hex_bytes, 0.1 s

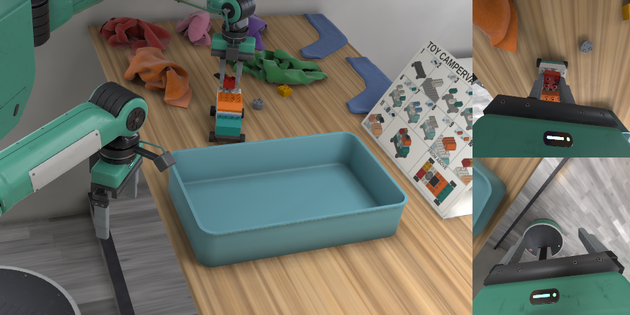R -129 798 949, 0 100 0, -28 0 -96, 110. L 74 906 1658, 0 100 -1, 100 0 -6, 30. Base. Camera 1025, 6 57 82, 99 -10 0

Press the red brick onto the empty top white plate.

8008008008008008000008007E37FF8077FD7DFD09800800800
